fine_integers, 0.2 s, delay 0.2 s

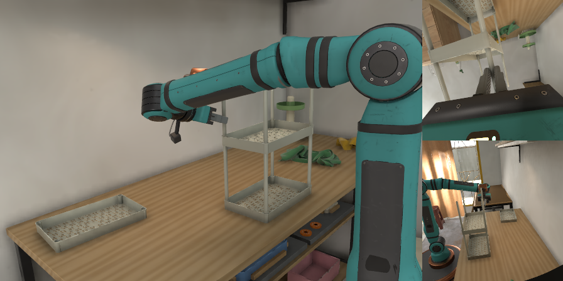R 539 -224 294, -31 -88 -35, 95 -33 0, 11. Base. Camera -16 685 518, 53 -81 -26, -84 -54 -4
53902,-22393,29384,17495,12478,-12159,1060,0,0,0

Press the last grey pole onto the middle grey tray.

53859,-22450,29367,17503,12490,-12156,2360,-10,-24,-1
